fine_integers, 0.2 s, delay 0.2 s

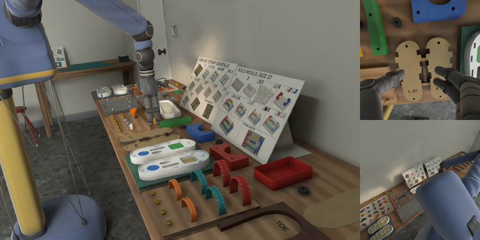R 439 -694 77, 0 -1 -100, -32 -95 1, 66, tips 0 -45 173, 15 43 174, -15 43 173. Base. Camera -34 -1858 474, 43 84 -32, 87 -48 -9
43892,-69414,7680,30933,-5001,35,6621,0,-4527,17272,1517,4344,17352,-1517,4344,17346,0,0,0

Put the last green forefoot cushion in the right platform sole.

47855,-63858,7593,30713,-6267,20,6591,0,-4443,17188,1517,4339,17359,-1517,4338,17354,7,1,3
